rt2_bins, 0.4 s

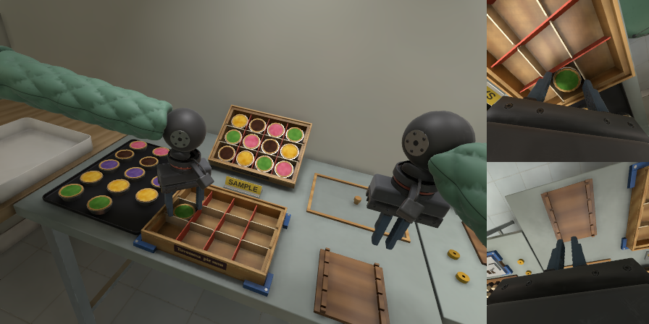R 432 -676 142, 0 0 -100, 36 93 0, 14. L 599 -288 44, 0 0 -100, -39 92 0, 60. Camera 82 -356 513, 84 -9 -53, -4 -99 11

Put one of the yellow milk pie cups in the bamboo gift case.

0 128 128 128 128 128 128 222 140 151 149 128 128 128 116
